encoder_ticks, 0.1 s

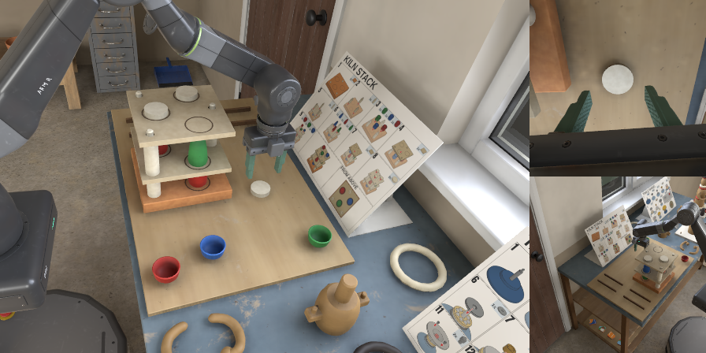R joints -15 52 68 0 60 95, 651 88 84, 0 0 -100, 99 17 0, 66. Torso joints 445. Base. Camera 386 -615 724, 27 70 -66, 96 -25 13
1882,2634,2826,2051,2732,3128,66,445,0,0,2048

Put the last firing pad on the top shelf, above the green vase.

1882,2660,2836,2051,2695,3128,66,445,0,0,2048
